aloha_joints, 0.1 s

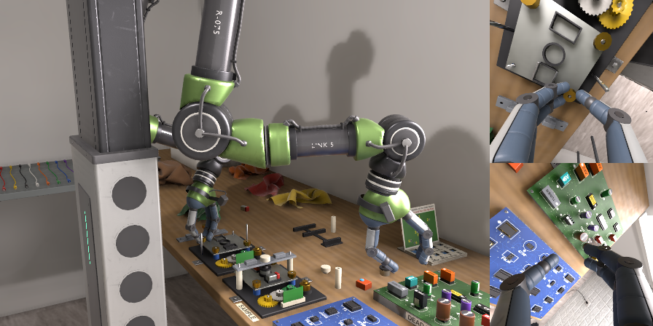R joints 31 -19 112 2 -109 2, 328 -364 948, 35 -20 -91, 76 -51 41, 37, tips 0 -28 145, 12 27 146, -12 26 146. L joints -1 -32 100 15 -105 22, 152 192 843, 1 0 -100, -92 -38 -1, 11, tips 0 15 146, 12 -11 147, -12 -15 147. Torso joints 826. Base. Camera -331 -968 1330, 46 86 -22, 88 -47 -2
[-0.010, -0.558, 1.744, 0.262, -1.829, 0.381, 0.09, 0.000, 0.015, 0.146, 0.012, -0.011, 0.147, -0.012, -0.015, 0.147, 0.539, -0.326, 1.950, 0.036, -1.900, 0.040, 0.29, 0.000, -0.028, 0.145, 0.012, 0.027, 0.146, -0.012, 0.026, 0.146, 0.826, 0.000, 0.000, 0.000]

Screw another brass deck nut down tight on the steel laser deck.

[-0.298, -0.533, 1.731, 0.049, -1.894, 0.077, 0.00, 0.000, 0.008, 0.143, 0.012, -0.008, 0.145, -0.012, -0.008, 0.145, 0.539, -0.326, 1.950, 0.036, -1.900, 0.040, 0.29, 0.000, -0.028, 0.145, 0.012, 0.027, 0.147, -0.012, 0.027, 0.146, 0.826, 0.000, 0.000, 0.000]
